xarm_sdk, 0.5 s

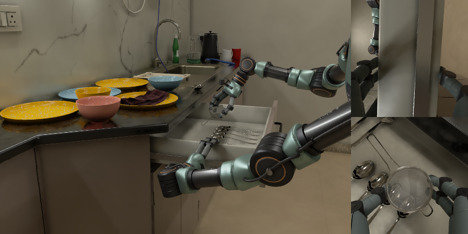R 570 -540 91, 50 26 -83, 65 -74 16, 56, tips 0 -38 145, 12 37 146, -12 34 147. L 503 -153 35, -29 -96 -1, 0 1 -100, 88, tips 0 52 146, 12 -54 147, -12 -52 147. Camera 280 894 470, 31 -91 -27, -95 -32 -1
right.set_servo_cartesian([570.4, -540.1, 91.2, 168.9, -32.7, 47.4])
right.set_gripper_position(376)
right.move_thumb(0.0, -37.5, 145.2)
right.move_index(11.5, 36.7, 146.5)
right.move_middle(-11.5, 33.8, 146.5)
left.set_servo_cartesian([503.5, -153.4, 34.7, -90.6, 0.0, 163.0])
left.set_gripper_position(594)
left.move_thumb(0.0, 52.2, 145.5)
left.move_index(11.5, -53.8, 147.0)
left.move_middle(-11.5, -52.3, 146.7)

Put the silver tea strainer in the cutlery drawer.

right.set_servo_cartesian([604.0, -539.0, 40.9, 168.7, -32.5, 47.3])
right.set_gripper_position(276)
right.move_thumb(0.0, -28.4, 143.7)
right.move_index(11.5, 28.8, 145.5)
right.move_middle(-11.5, 26.9, 145.5)
left.set_servo_cartesian([496.9, -152.5, 34.6, -90.0, -0.1, 162.4])
left.set_gripper_position(494)
left.move_thumb(0.0, 16.1, 139.9)
left.move_index(11.5, -24.4, 145.0)
left.move_middle(-11.5, -23.8, 144.8)
